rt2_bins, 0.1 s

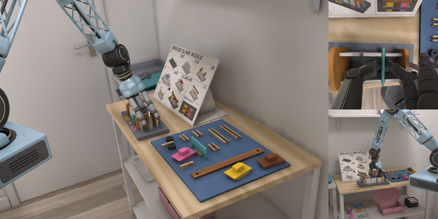R 688 -25 67, 18 -24 -95, -58 -81 10, 3, tips 0 -15 175, 30 102 174, 0 12 178, -30 94 176. Camera -215 -858 633, 71 57 -42, 58 -81 -11

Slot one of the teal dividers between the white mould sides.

0 128 128 128 128 128 128 243 128 126 128 128 130 127 128 131 128 128 131 127
